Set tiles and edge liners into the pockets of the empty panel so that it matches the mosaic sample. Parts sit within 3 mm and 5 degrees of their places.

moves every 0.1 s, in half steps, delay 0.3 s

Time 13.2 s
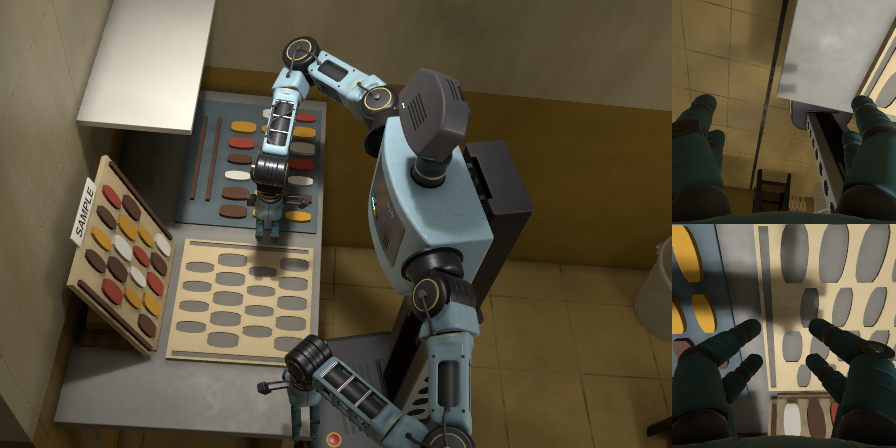C554 R498875514500600499497499400038t519473631i519527632m481527632r481473632e519801585 L519866394500600500482500598112t519566631i519434631m481434631r481566631e578799346

R540546613t500498501
R552546613
R563546612
R572548608
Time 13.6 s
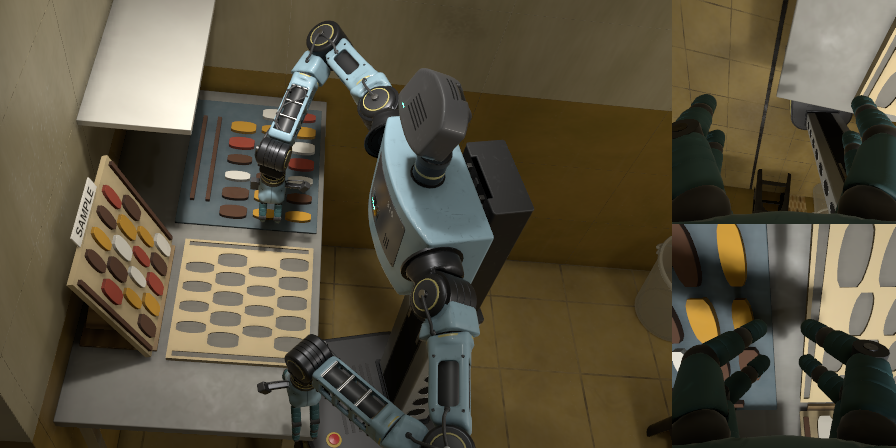C554 R501883533500600499497499400031t519476631i519524631m481524631r481477631e534795594 L519866394500600500482500598112t519566631i519434631m481434631r481566631e578800346

R578552602
R573550587e555466509
R560548569e535482504
R540538544
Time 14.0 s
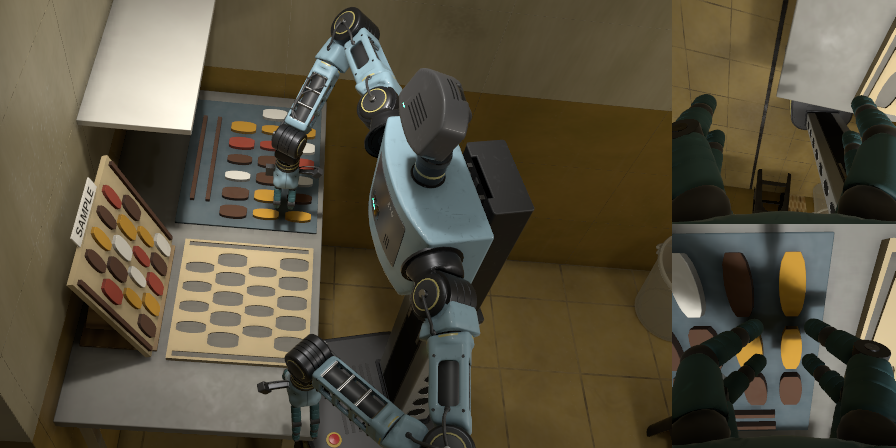C554 R511891550500600499496499400034t519475631i519525631m481525631r481475631e547788598 L519866394500600500482500598112t519566631i519434631m481434631r481566631e578800347

R523528523
hold
hold
hold
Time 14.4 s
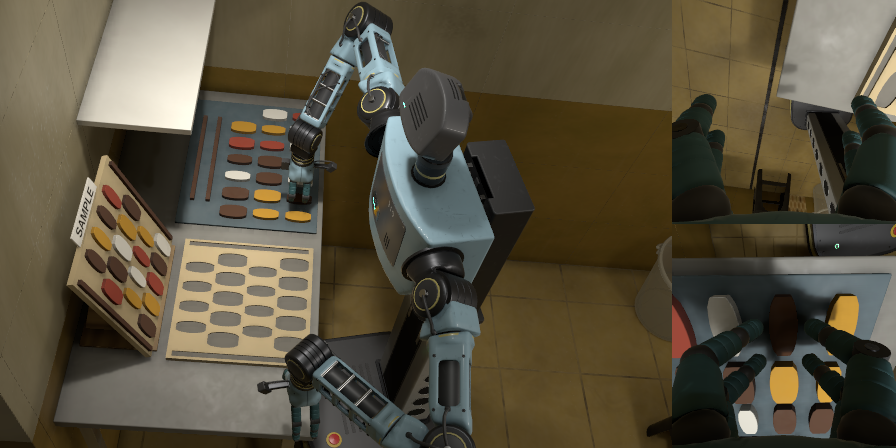C554 R519898559500600499497499400034t519475631i519525631m481525631r481475631e552785599 L519866394500600500482500598112t519566631i519434631m481434631r481566631e578800347

hold
hold
hold
R502500499
R501500497
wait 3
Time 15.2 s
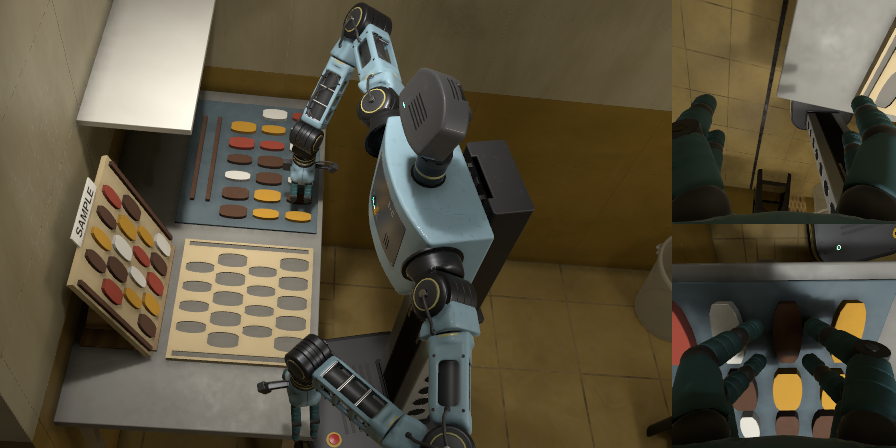C554 R519898559500600500496500400034t519475631i519525631m481525631r481475631e551786599 L519866394500600500482500598112t519566631i519434631m481434631r481566631e578800347

R502510496
R501522495
R501526495
R501524497
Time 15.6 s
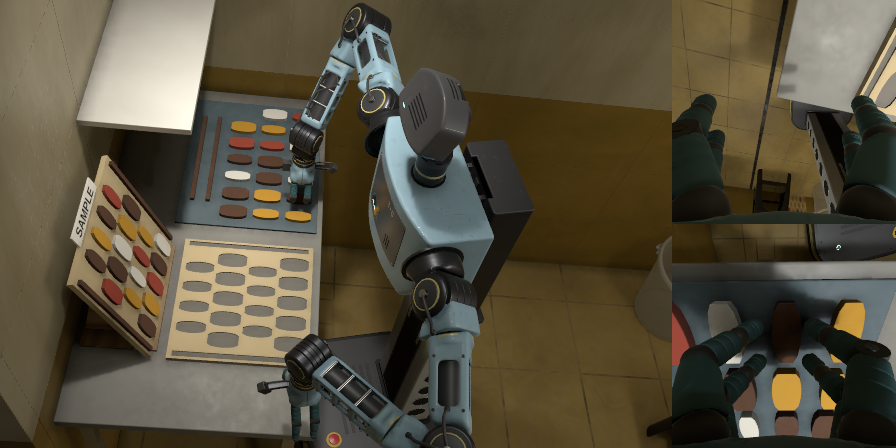C554 R519899559500600500496500400034t519475631i519525631m481525631r481475631e551786599 L519866394500600500482500598112t519566631i519434631m481434631r481566631e578800347

R502514499
hold
hold
Rt500506500i500495500m500495500r500506500
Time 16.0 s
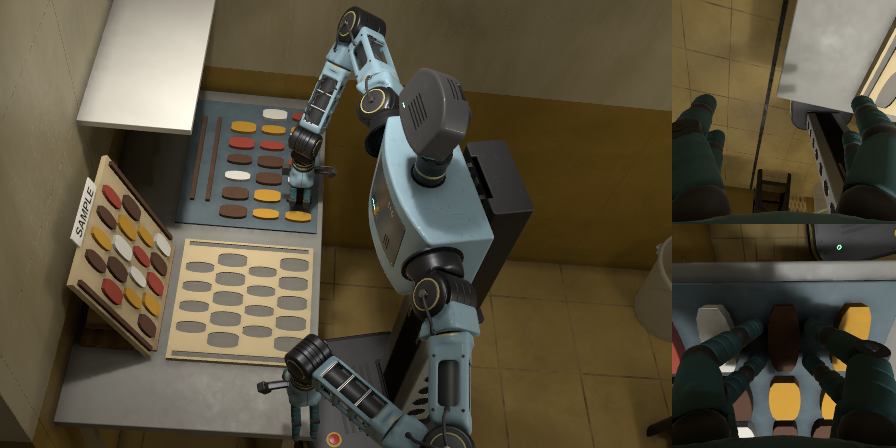C554 R519903558500600500497500400034t519475631i519525631m481525631r481475631e548789598 L519866394500600500482500598112t519566631i519434631m481434631r481566631e578800347

hold
Rt500506500i500494500m500494500r500506500
Rt500506500i500494500m500494500r500506500
Rt500503499i500496499m500496499r500504499
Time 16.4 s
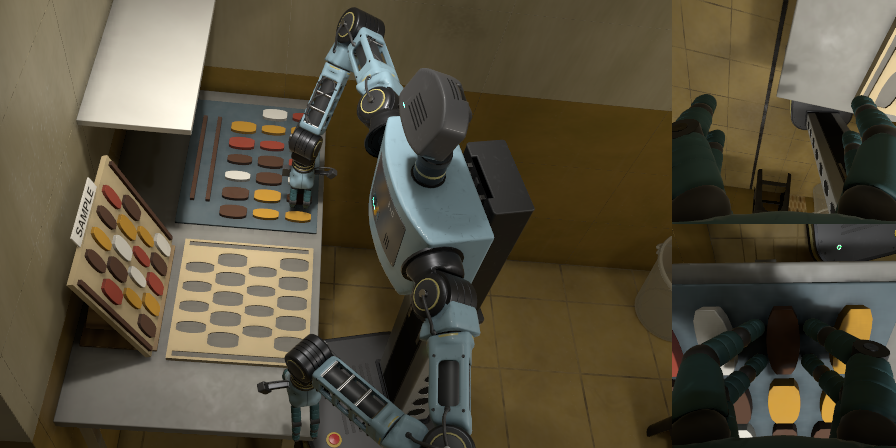C554 R519903558500600500496500400027t519479631i519522631m481522631r481478631e547789598 L519866394500600500482500598112t519566631i519434631m481434631r481566631e578800347

Rt500505498i500491497m500492497r500509497
R502498499t500507497i500489496m500489496r500511496
R502488499
R502474499
R496462493
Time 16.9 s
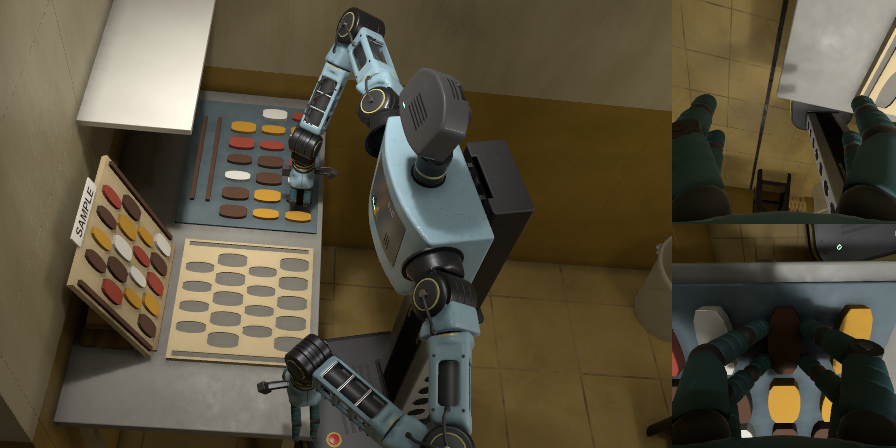C554 R519903558500600500496500400023t519481631i519520631m481520631r481481631e547789598 L519866394500600500482500598112t519566631i519434631m481434631r481566631e578800347

R490454483
R472458461
R455466436
R436478410
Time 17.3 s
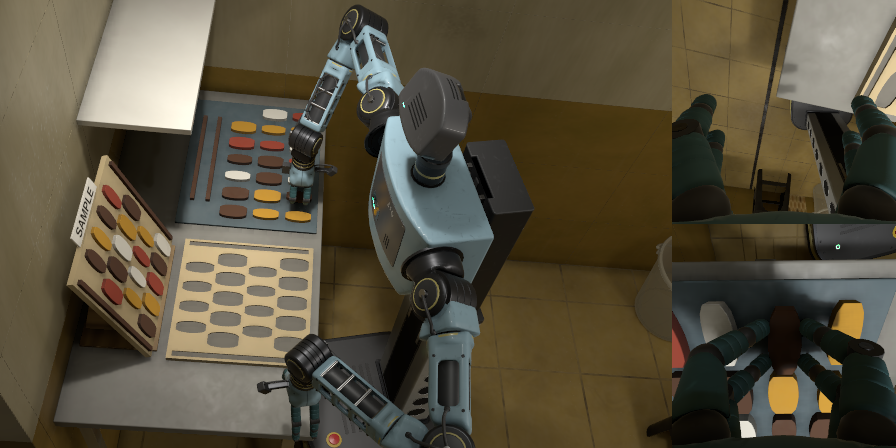C554 R519898558500600500496500400023t519481631i519520631m481520631r481481631e550786598 L519866394500600500482500598112t519566631i519434631m481434631r481566631e578800347

R424488394
R418494383
R415498378
R417498377e385562436
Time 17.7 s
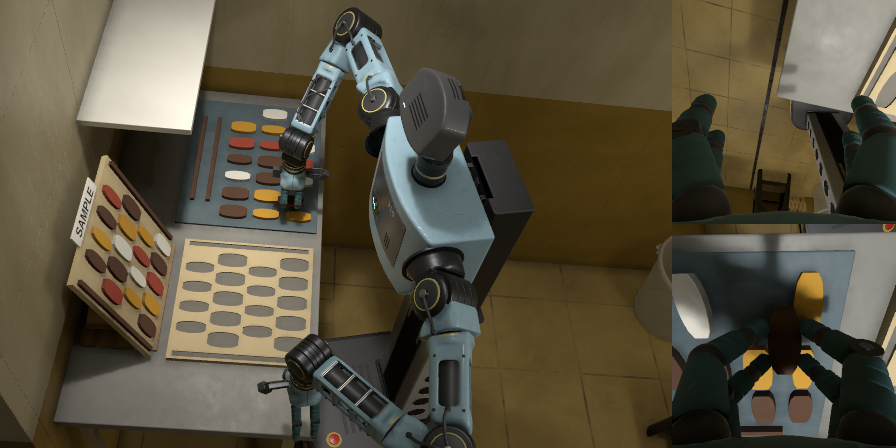C554 R510894545500600500496500400023t519481631i519520631m481520631r481481631e542792597 L519866394500600500482500598112t519566631i519434631m481434631r481566631e578800347

R419498376e387554425
R421496377e393546415
R421496377
R424496378
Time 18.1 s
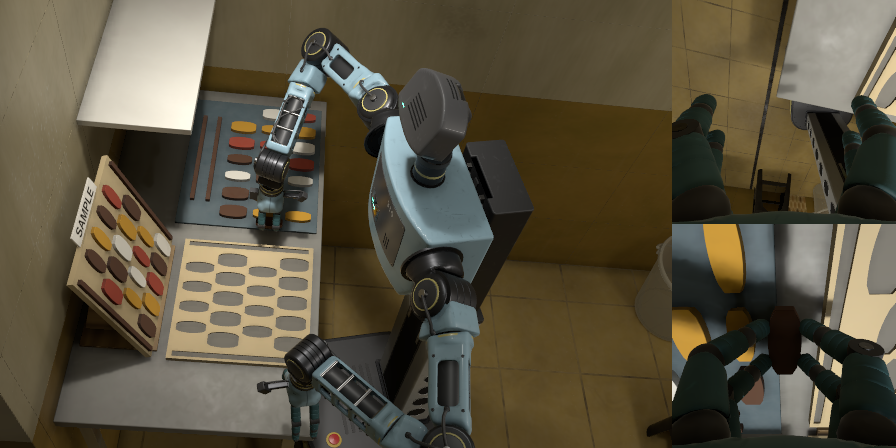C554 R496894526501600500496500400023t519481631i519520631m481520631r481481631e523803587 L519866394500600500482500598112t519566631i519434631m481434631r481566631e578800347

R424498378
R426496377
R427498378
R430498379
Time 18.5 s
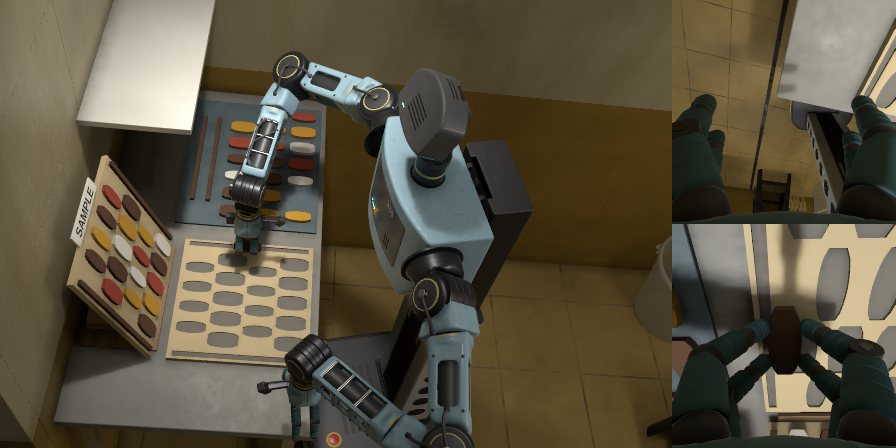C554 R483894506501600500496500400023t519481631i519520631m481520631r481481631e508810572 L519866394500600500482500598112t519566631i519434631m481434631r481566631e578799347

R431498378
R431496378e459510370
R432498380
R436502382
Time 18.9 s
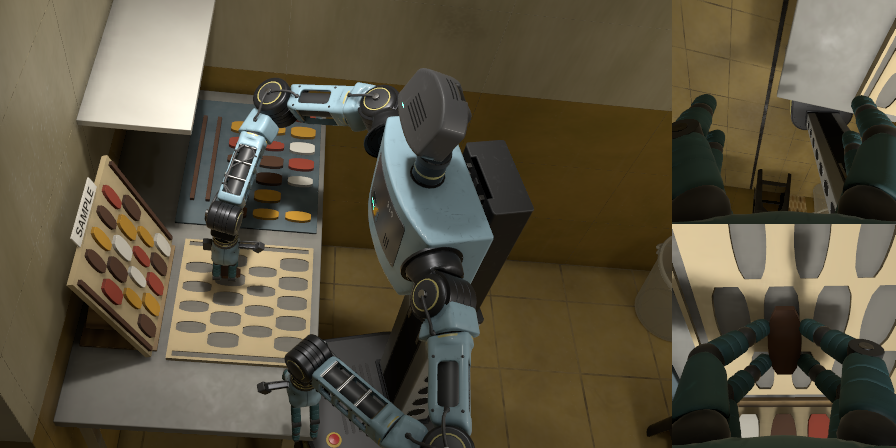C554 R471894486501600500496500400023t519481631i519520631m481520631r481481631e499814553 L519866394500600500482500598112t519566631i519434631m481434631r481566631e578799347

R439508387
R449516404
R461520428
R477522458
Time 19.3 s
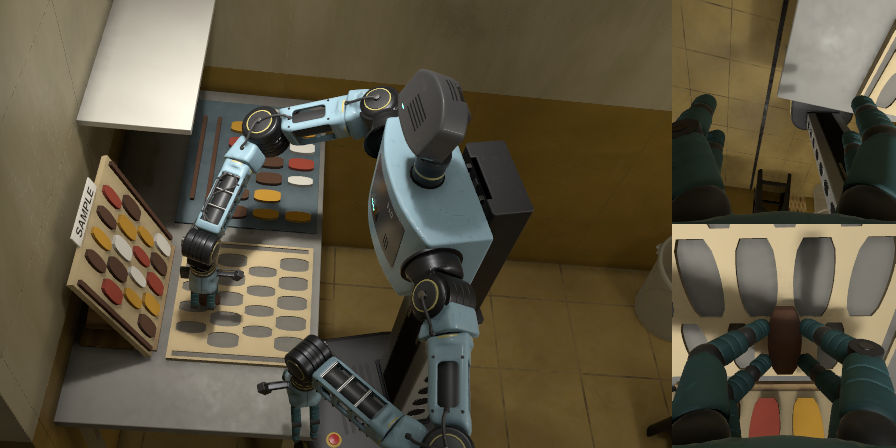C554 R461894466501600500496500400023t519481631i519520631m481520631r481481631e495815530 L519866394500600500482500598112t519566631i519434631m481434631r481566631e578800346

R489520481
hold
R499508503
hold
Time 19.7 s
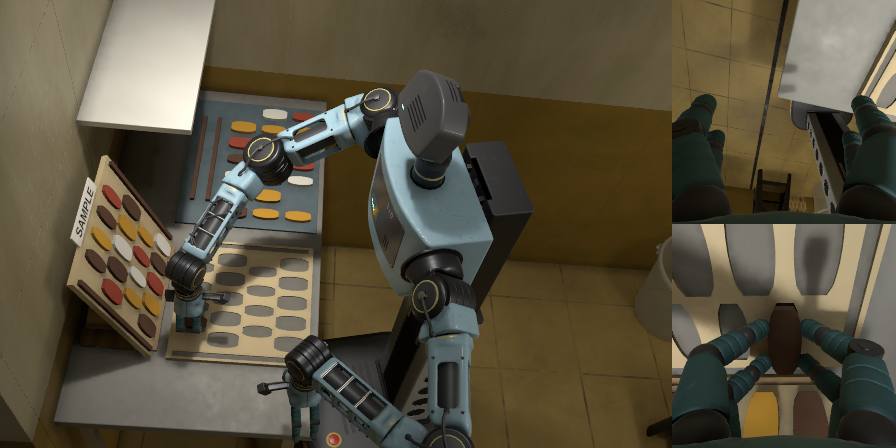C554 R456898456501600500496500400023t519481631i519521631m481520631r481481631e498817515 L519867394500600500482500598112t519566631i519434631m481434631r481566631e578800346

hold
hold
hold
hold
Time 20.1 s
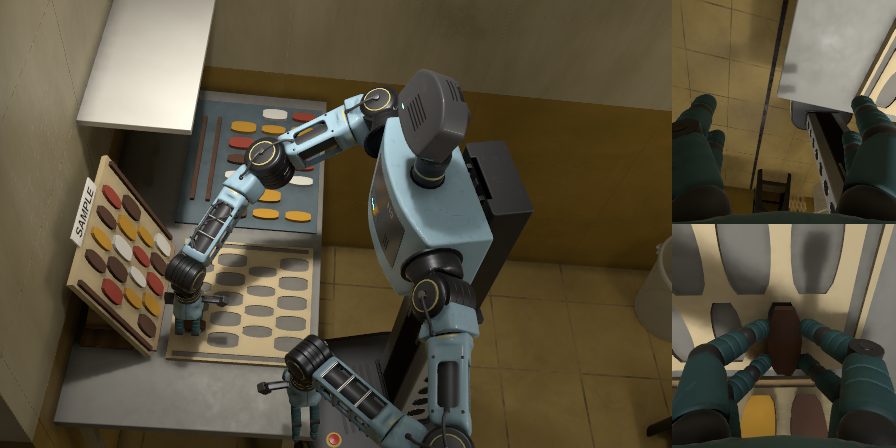C554 R456899456500600500496500400023t519481631i519521631m481520631r481481631e498817515 L519867394500600500482500598112t519566631i519434631m481434631r481566631e578800346

hold
R501498506
hold
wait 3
R502508503500498500500
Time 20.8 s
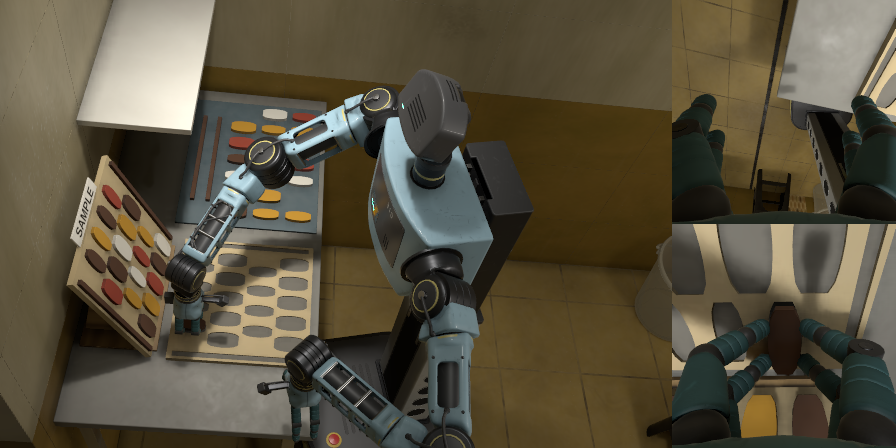C554 R455899457500600500496500400023t519481631i519521631m481520631r481481631e498817515 L519866394500600500482500598112t519566631i519434631m481434631r481566631e578800346

R502516503
R502520503
R502516503500498500500t500504499i500492498m500492498r500507498
R504510502t500501499i500497499m500497499r500503499
Rt500499500i500501500m500501500r500499500
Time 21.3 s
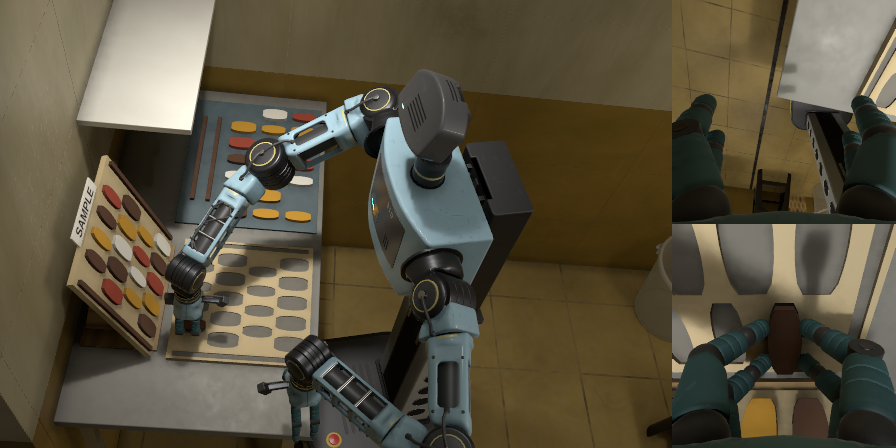C554 R455901457500600500497500400023t519481631i519521631m481520631r481481631e499818514 L519866394500600500482500598112t519566631i519434631m481434631r481566631e578800346

Rt500497500i500503500m500503500r500497500
Rt500497500i500504500m500504500r500497500
Rm500503500
Ri500501500m500501500r500498500
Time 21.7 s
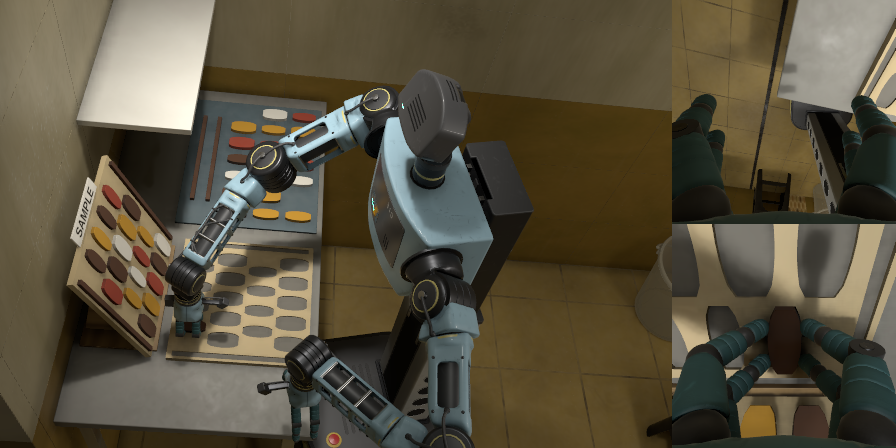C554 R456902457500600500498500400027t519479631i519522631m481522631r481479631e499819514 L519866394500600500482500598112t519566631i519434631m481434631r481566631e578800346

Rt500499500
R501496502
R501488502
R502476503t500498500i500501500m500501500r500498500
R506464510
R511456522
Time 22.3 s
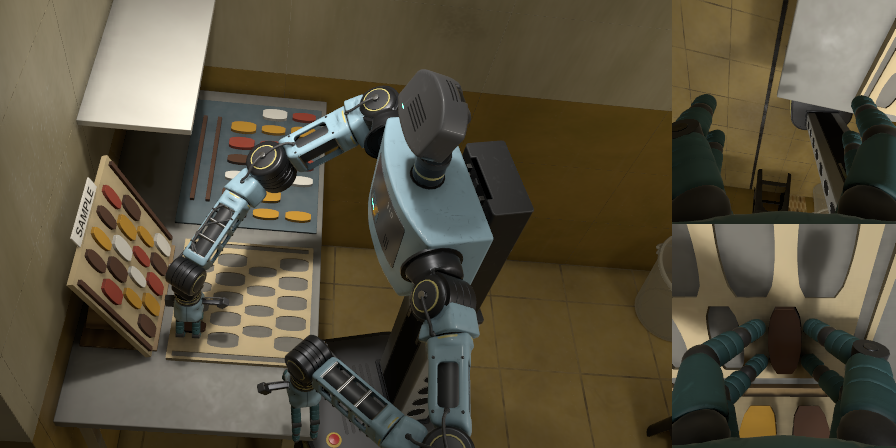C554 R456902457500600500498500400032t519476631i519525631m481524631r481476631e499819514 L519867394500600500482500598112t519566631i519434631m481434631r481566631e578800346

R521458546e480480575
R533466571
R547480598
R557490618
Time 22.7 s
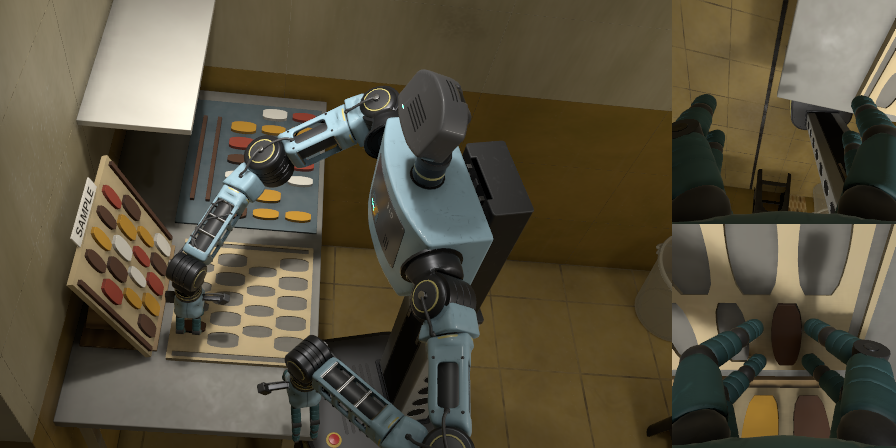C554 R456897458500600500498500400034t519475631i519525631m481525631r481474632e496816521 L519867394500600500482500598112t519566631i519434631m481434631r481566631e578800346

R563496628
R566500633
R566500633501502497500e537480632
R567502635
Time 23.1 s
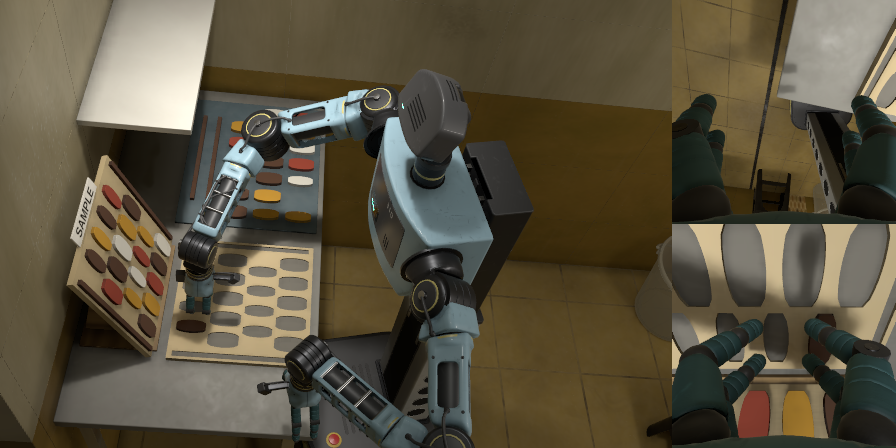C554 R463893473499600500498500400034t519475631i519525631m481525631r481474632e496815542 L519867394500600500482500598112t519566631i519434631m481434631r481566631e578799346

R566500633
R568500632
R566500633
R566502633
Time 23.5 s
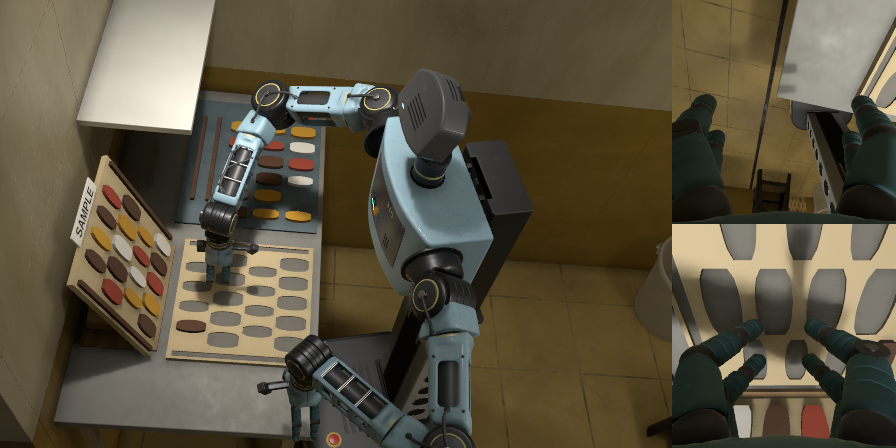C554 R473893494499600499497499400034t519475631i519525631m481525631r481474632e503811563 L519866394500600500482500598112t519566631i519434631m481434631r481566631e578799346

R567502635
R566502633
R566504629
R562510622
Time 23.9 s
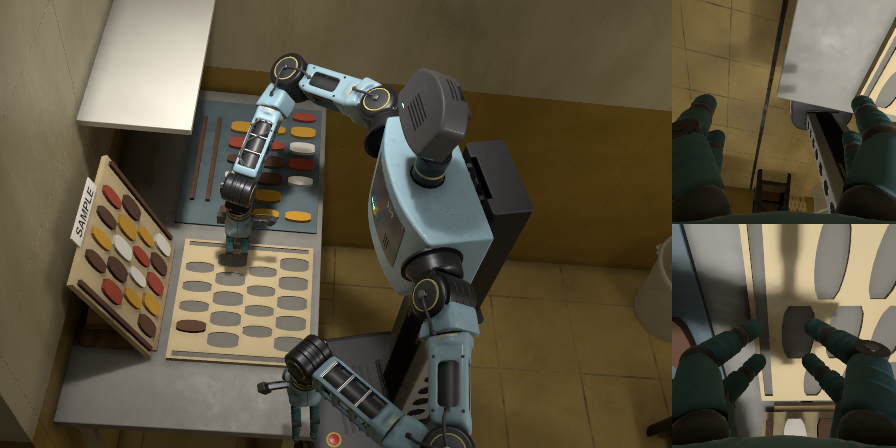C554 R483893515499600499497499400034t519475631i519525631m481525631r481474632e515806581 L519866394500600500482500598112t519566631i519434631m481434631r481566631e578799346

R552516602
R541520580
R525520550
R514518527
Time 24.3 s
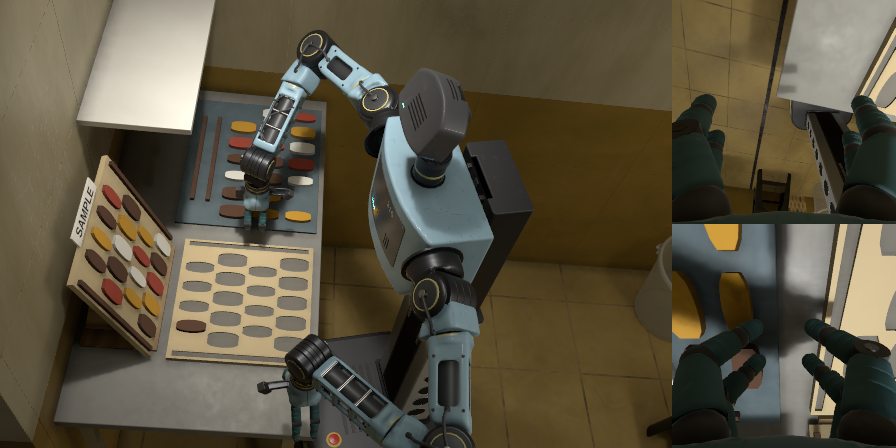C554 R493894536500600500497500400034t519475631i519525631m481525631r481474632e530799592 L520866394500600500482500598112t519566631i519434631m481434631r481566631e578800346

R506512510
hold
R503502501
hold
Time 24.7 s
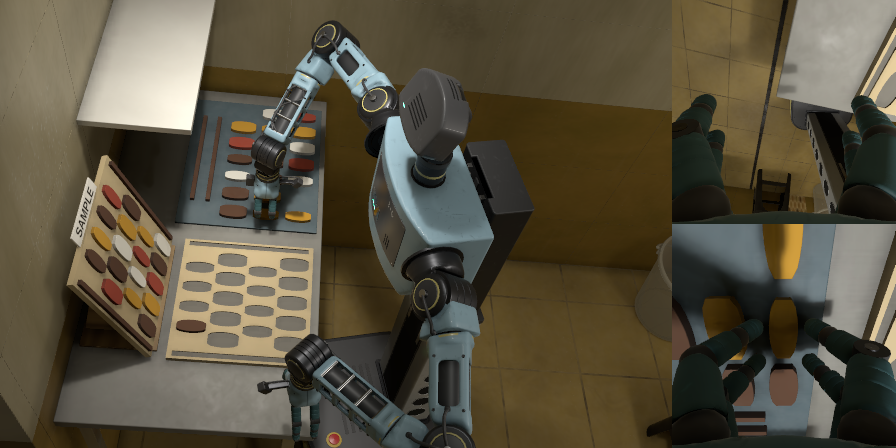C554 R497898544500600500497500400034t519475631i519525631m481525631r481474632e534797594 L519866394500600500482500598112t519566631i519434631m481434631r481566631e578800347

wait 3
R501500497
hold
hold
R502498499
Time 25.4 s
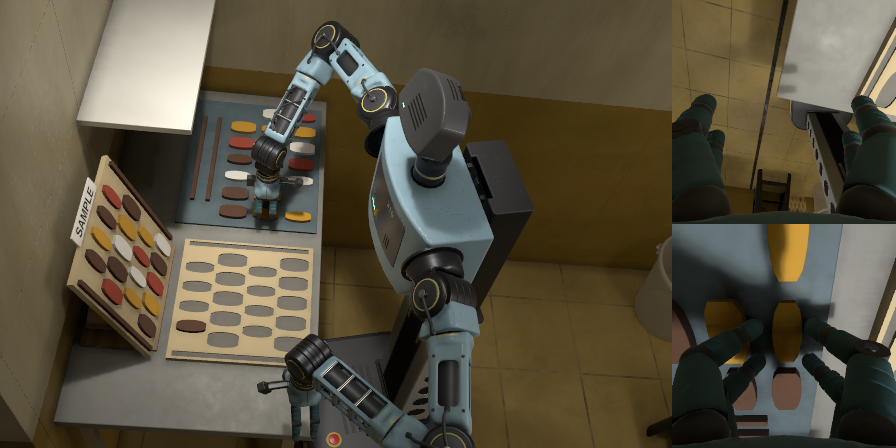C554 R497898545500600500497500400034t519475631i519525631m481525631r481474632e534798594 L519866394500600500482500598112t519566631i519434631m481434631r481566631e578800347

R502498499
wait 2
R503512498500502500500
R502522496501504502500
R502528496
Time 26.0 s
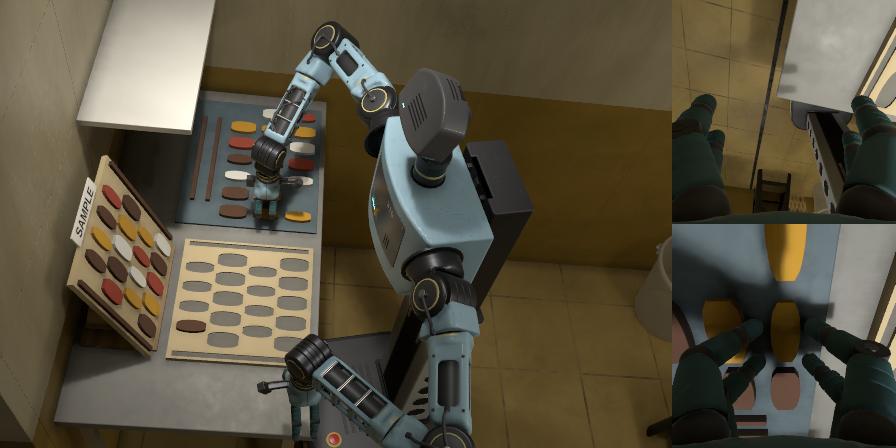C554 R497898544500600500497500400034t519475631i519525631m481525631r481474632e533798594 L519866394500600500482500598112t519566631i519434631m481434631r481566631e578800347

R502522499
R504514500
hold
R503502501
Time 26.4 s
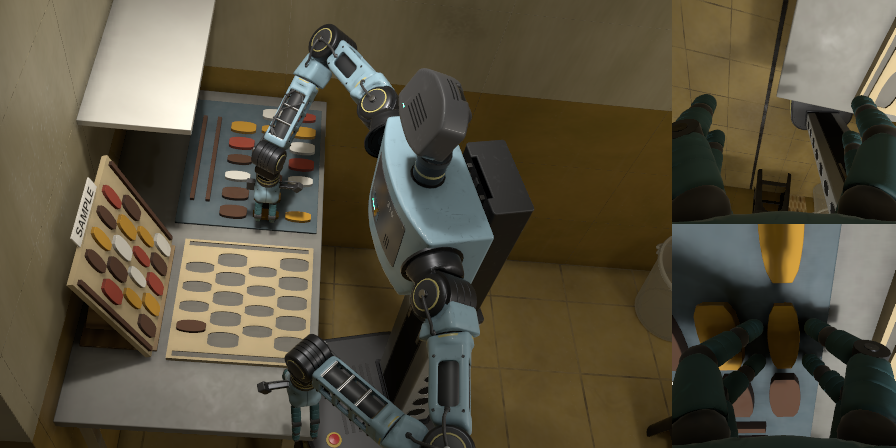C554 R497902544500600500496500400034t519475631i519525631m481525631r481474632e532800593 L519866394500600500482500598112t519566631i519434631m481434631r481566631e578800347

Rt500505500i500494500m500494500r500506500
hold
Rt500505500i500494500m500494500r500506500
Rt500505500i500494500m500494500r500506500
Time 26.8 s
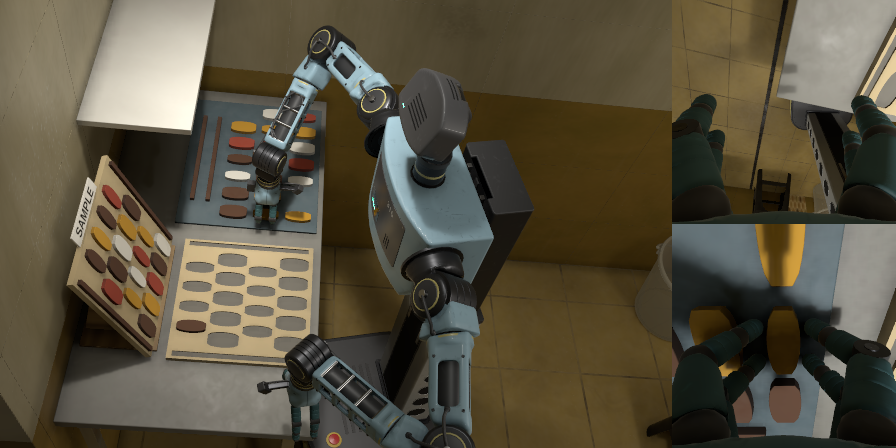C554 R497903544500600500496500400032t519476631i519524631m481524631r481475632e531800592 L519866394500600500482500598112t519566631i519434631m481434631r481566631e578800347

Rt500501500i500497499m500497499r500503499
Rt500504498i500492497m500492497r500508497
R502498499t500506498i500489496m500488496r500512496
R502488499t500507498m500489496r500511496
R502474499
R499460494t500506498
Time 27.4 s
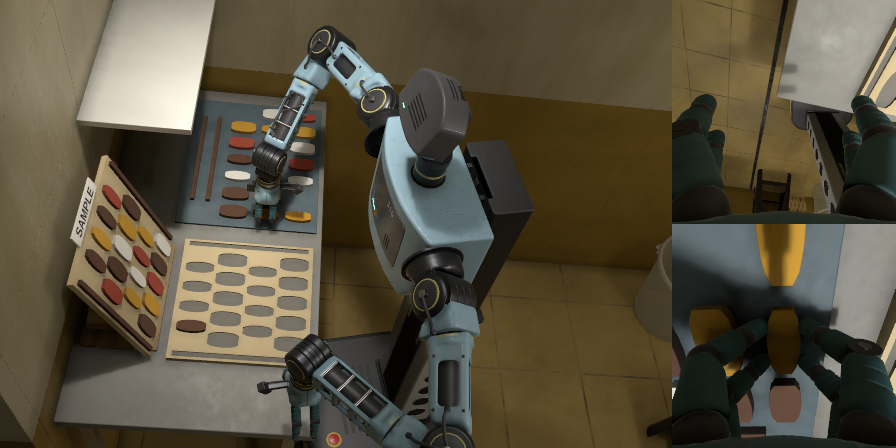C554 R497903544500600500496500400024t519479631i519519631m481520631r481480631e531800592 L519866394500600500482500598112t519566631i519434631m481434631r481566631e578800347

R492454484
R478458460
R464466436e453514477
R450478409e426526458
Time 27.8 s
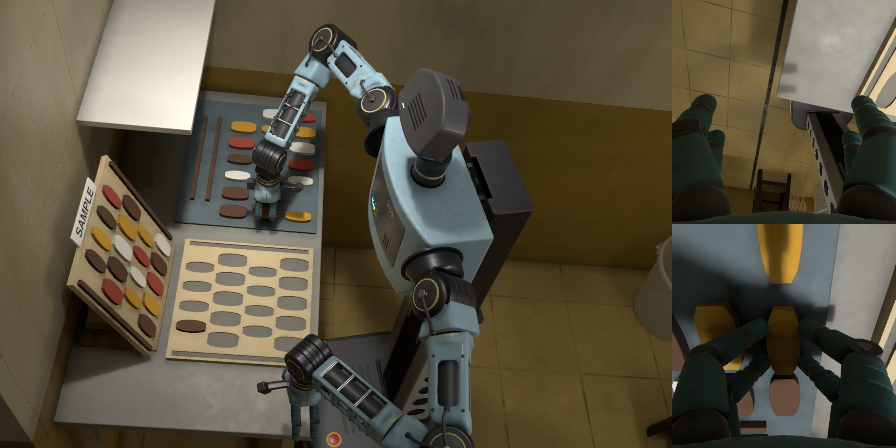C554 R497899543499600500495500400023t519480631i519519631m481520631r481480631e533798593 L519866394500600500482500598112t519566631i519434631m481434631r481566631e578800347

R439488392
R433496381
R431498378
R432498375498498501500
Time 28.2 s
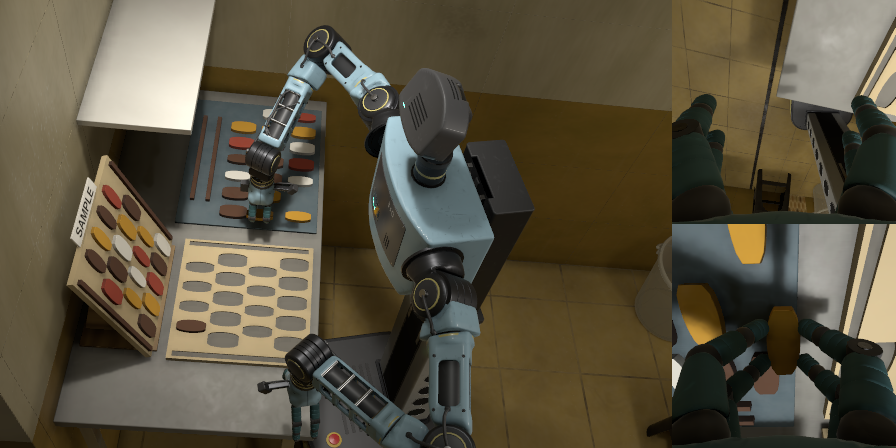C554 R491894533500600500495500400023t519480631i519519631m481520631r481480631e523802588 L519866394500600500482500598112t519566631i519434631m481434631r481566631e578800347

R433496377
R433496377
R432496375
R432498375
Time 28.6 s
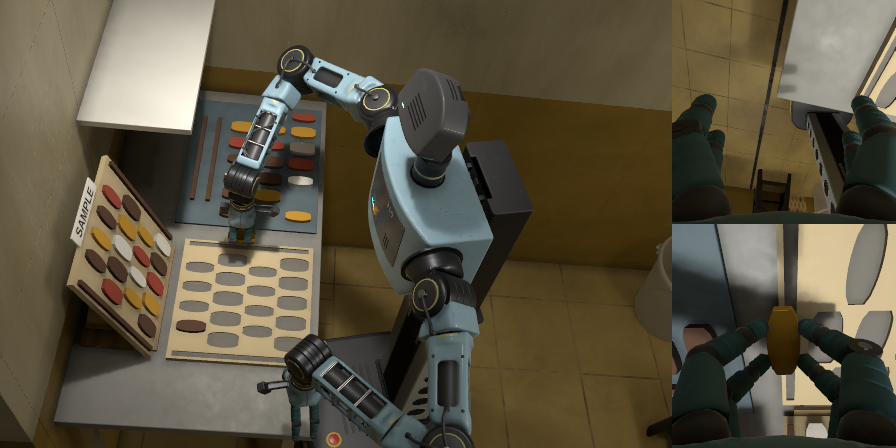C554 R479894513500600501496501400023t519480631i519519631m481520631r481480631e509808573 L519866394500600500482500598112t519566631i519434631m481434631r481566631e578800347

R433498377
R432502380e458514371
R436508387e468512370
R447516404
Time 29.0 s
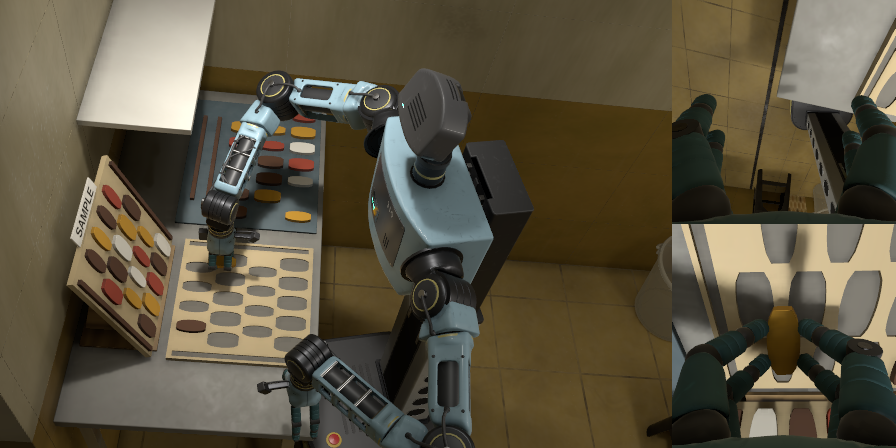C554 R468894493501600501496501400023t519480631i519519631m481520631r481480631e499813555 L519866394500600500482500598112t519566631i519434631m481434631r481566631e578800346

R460520426
R475522454
R488520479
hold
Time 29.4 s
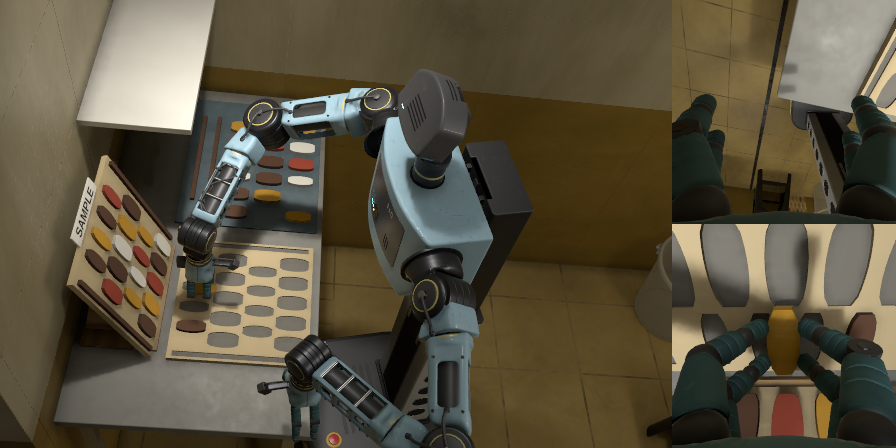C554 R458896475501600501496501400023t519480631i519519631m481520631r481480631e495815535 L519867394500600500482500598112t519566631i519434631m481434631r481566631e578800346

hold
R499502503
hold
R501500502
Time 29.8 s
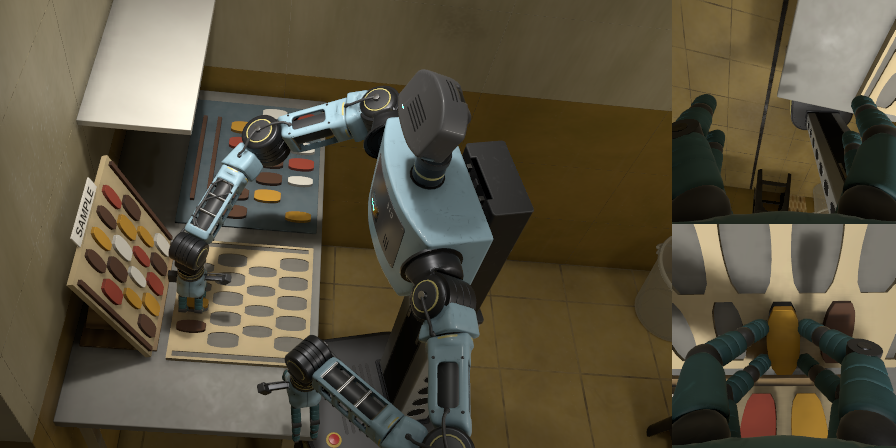C554 R456898470500600500496500400023t519480631i519519631m481520631r481480631e496816531 L519866394500600500482500598112t519566631i519434631m481434631r481566631e578799346

hold
hold
hold
R503498505
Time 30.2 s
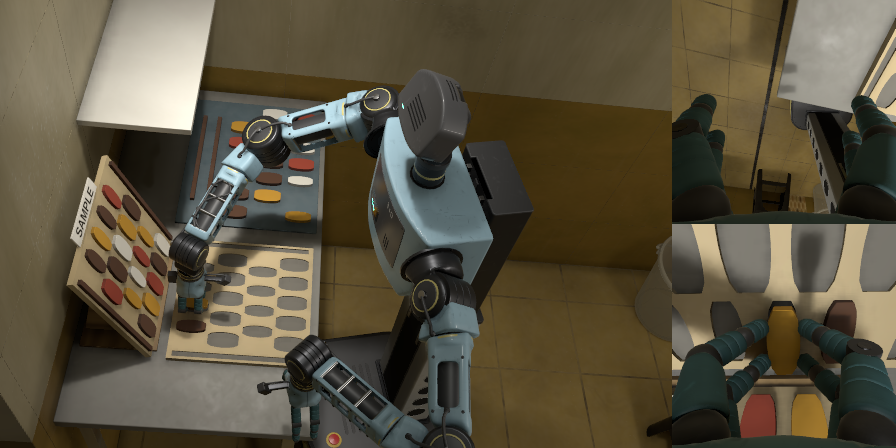C554 R456899470500600500496500400023t519480631i519519631m481520631r481480631e496817530 L519867394500600500482500598112t519566631i519434631m481434631r481566631e578799346

hold
hold
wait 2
R501508502
R501516502
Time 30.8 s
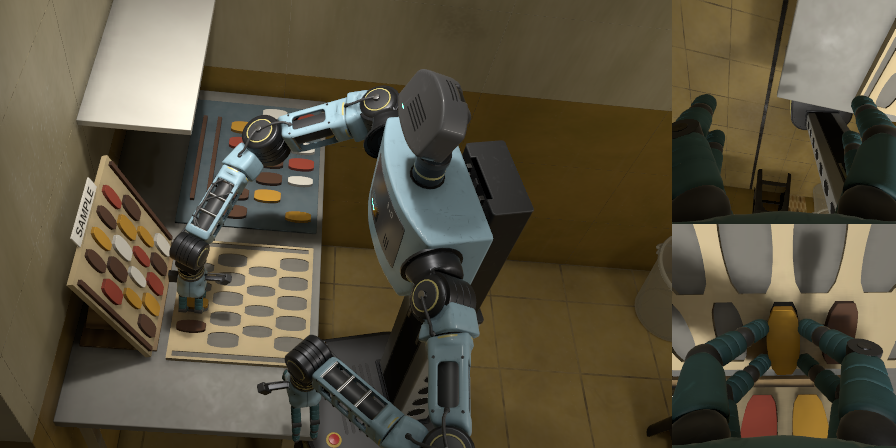C554 R456899471500600500496500400023t519480631i519519631m481520631r481480631e496817531 L519866394500600500482500598112t519566631i519434631m481434631r481566631e578799346

R501520502
R501518502t500504499i500492498m500492498r500508498
Rt500501499i500497499m500497499r500503499
Rt500499500i500501500m500501500r500499500
Rt500497500i500503500m500503500r500497500
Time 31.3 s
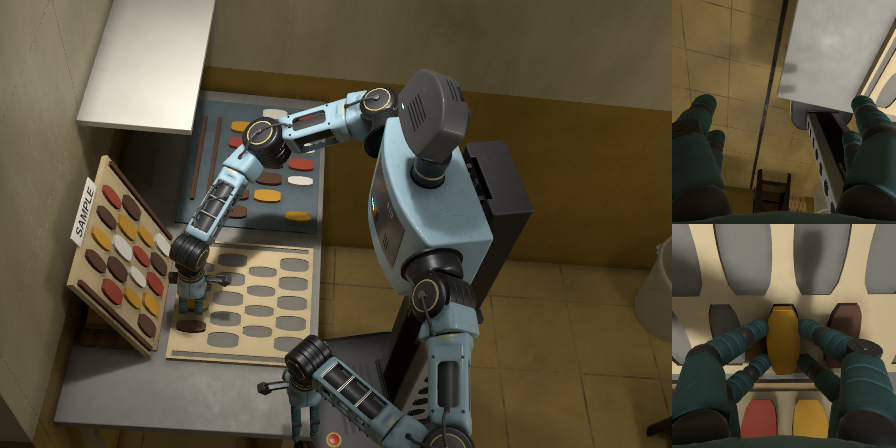C554 R456901471500600500496500400023t519480631i519519631m481520631r481480631e496818530 L519866394500600500482500598112t519566631i519434631m481434631r481566631e578799346

hold
hold
R504498502t500501500
R504488502t500501500
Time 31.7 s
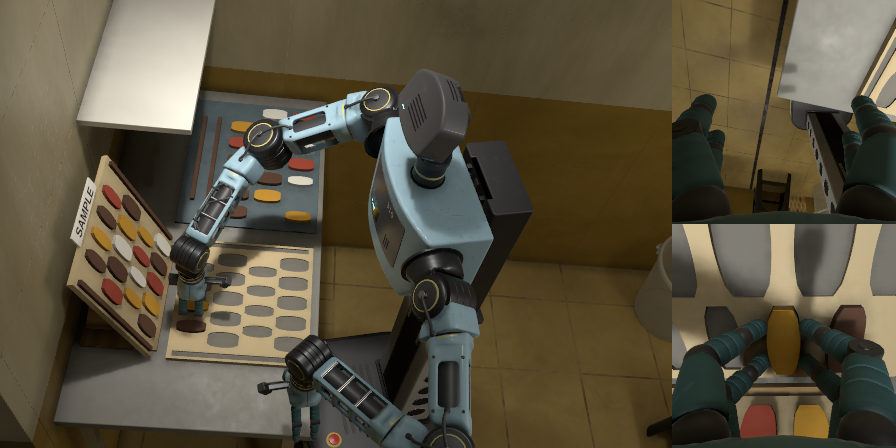C554 R456902471500600500496500400027t519477631i519521631m481522631r481478631e496818529 L519866394500600500482500598112t519566631i519434631m481434631r481566631e578800346

R503476505t500499500i500503500m500503500r500498500
R502462511t500498500
R504456523500502500500
R510460548
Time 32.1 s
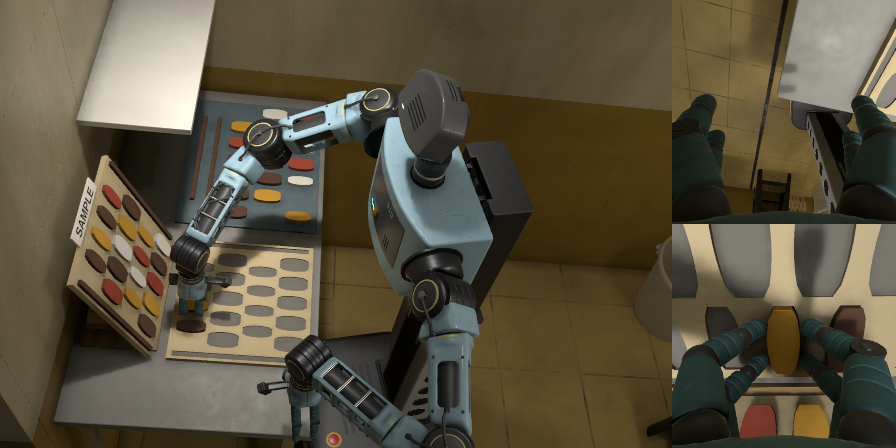C554 R456901471500600500497500400029t519477631i519523631m481523631r481476631e496818530 L519867394500600500482500598112t519566631i519434631m481434631r481566631e578799346

R516468577
R520480607t500499501e511478603
R523490628e522478615
R527496642t500499500e533476620
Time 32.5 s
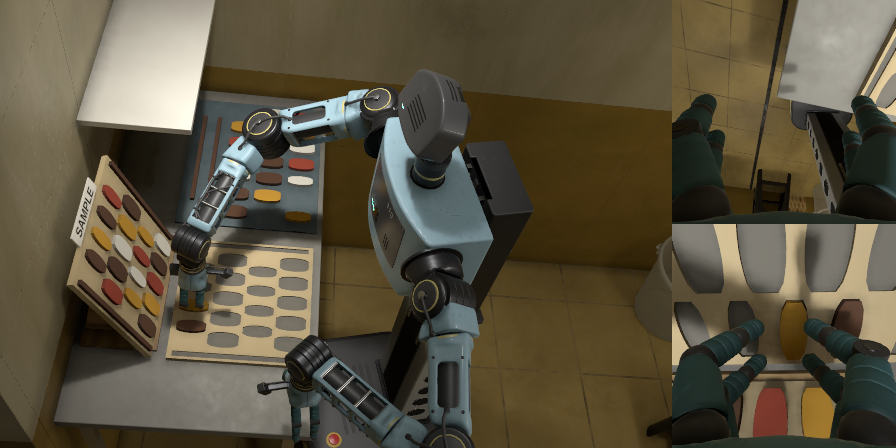C554 R457895477499600500496500400033t519475631i519525631m481526631r481475631e496815539 L519867394500600500482500598112t519566631i519434631m481434631r481566631e578799346

R528500647e542476617
R529500648
R528500647
R529500646
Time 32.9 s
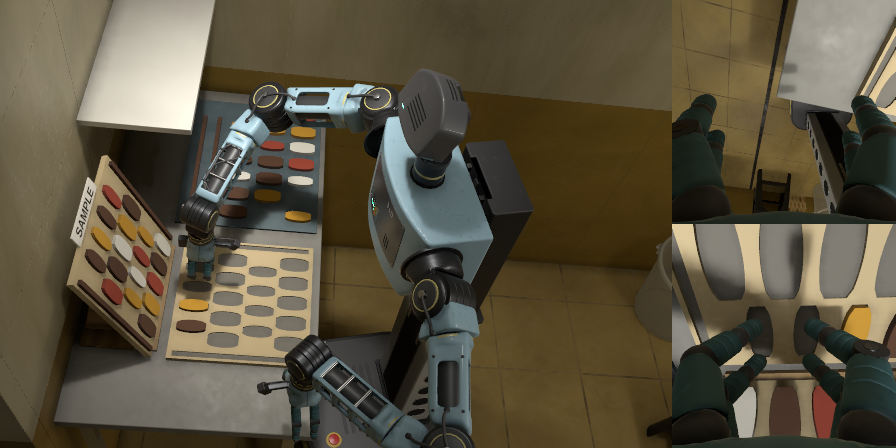C554 R460893498499600500496500400034t519474631i519525631m481526631r481475631e500811558 L519866394500600500482500598112t519566631i519434631m481434631r481566631e578799346

R529500646
R529500646
R528500647
R529500646
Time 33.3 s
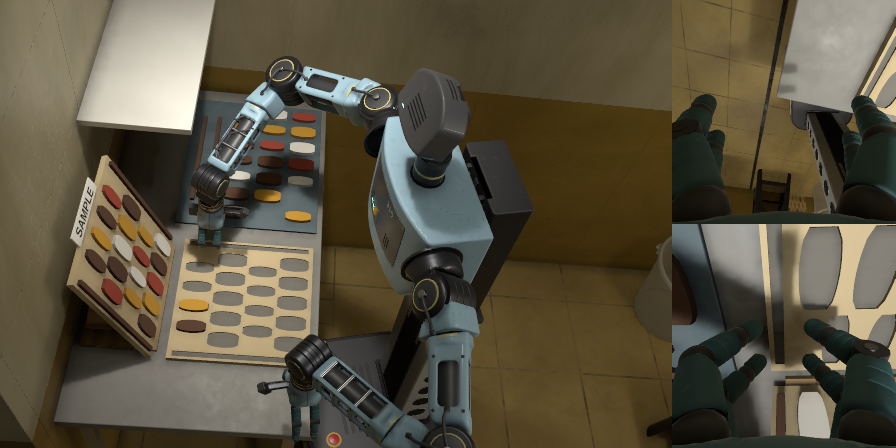C554 R464894521499600500496500400034t519474631i519525631m481526631r481475631e510807575 L519866394500600500482500598112t519566631i519434631m481434631r481566631e578799346

R528498644
R528498644
R528498644
R527498645
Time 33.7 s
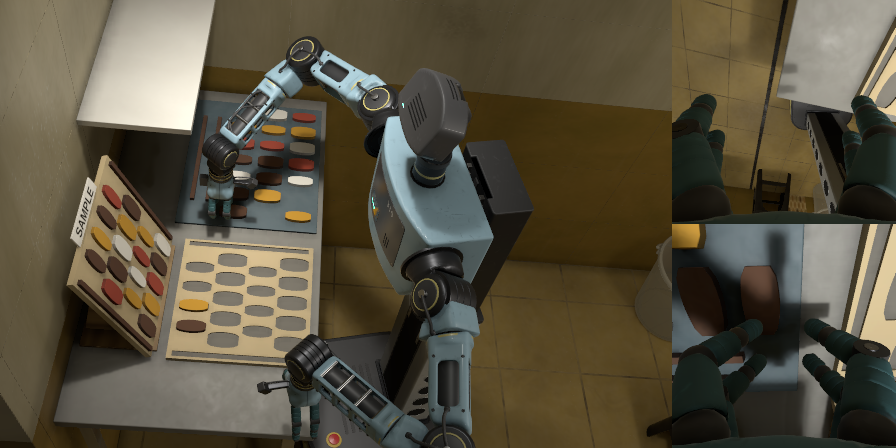C554 R468894545499600500496500400035t519474631i519525631m481526631r481475631e522802587 L519866394500600500482500598112t519566631i519434631m481434631r481566631e578799346

R527500645
R526504641
R527508633
R523514612
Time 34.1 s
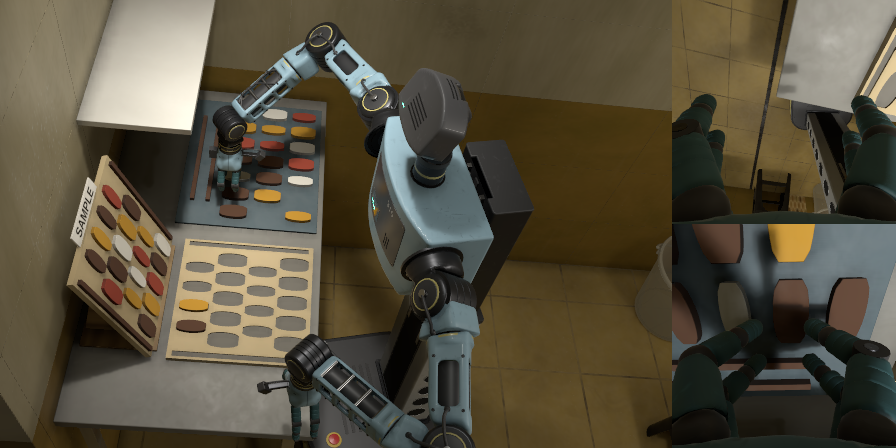C554 R472894568500600500496499400035t519474631i519525631m481526631r481475631e532797593 L519866394500600500482500598112t519566631i519434631m481434631r481566631e578799346

R518518587
R512520556
R506518529
R504512511
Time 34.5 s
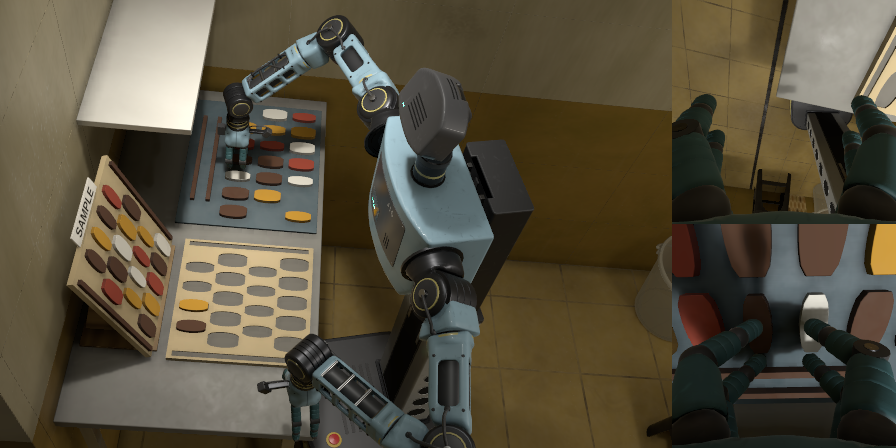C554 R476896587500600499496499400035t519474631i519525631m481526631r481475631e536794595 L519866394500600500482500598112t519566631i519434631m481434631r481566631e578800347

hold
hold
R502500499500498500500
hold
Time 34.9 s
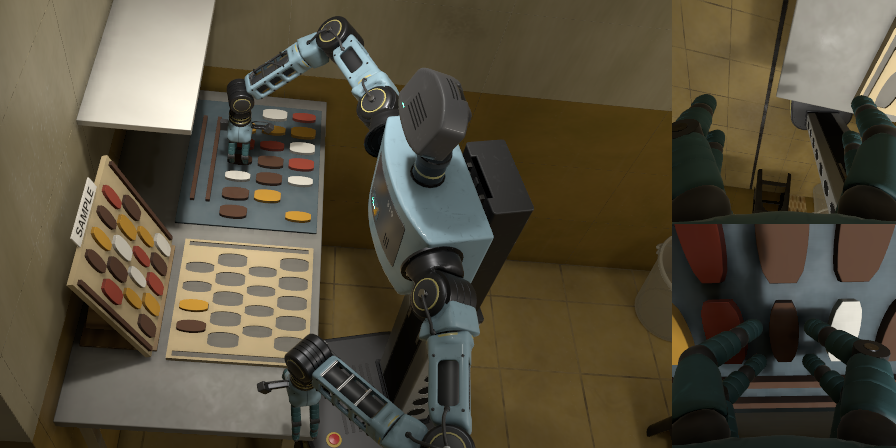C554 R476898591500600500496500400035t519474631i519525631m481526631r481475631e536795595 L519866394500600500482500598112t519566631i519434631m481434631r481566631e578800347

hold
R502498499
R502504499
R502516499
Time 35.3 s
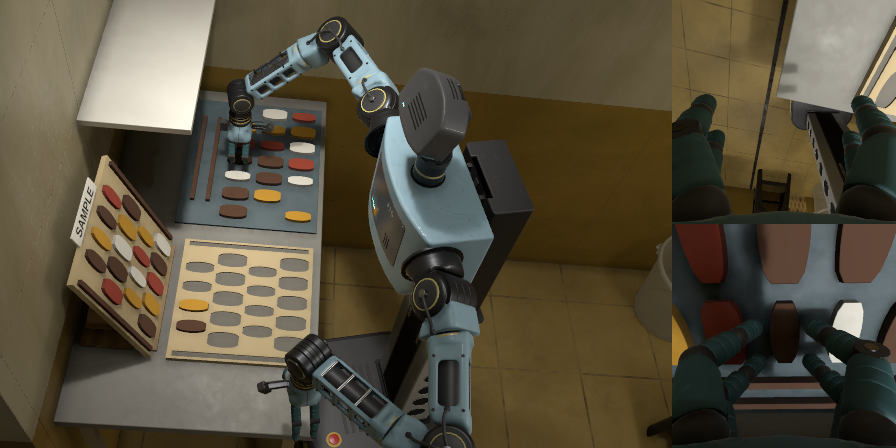C554 R476899591500600500497500400035t519474631i519525631m481526631r481475631e536795595 L519866394500600500482500598112t519566631i519434631m481434631r481566631e578800347

R501526497
R501526497
R502520499
hold
hold
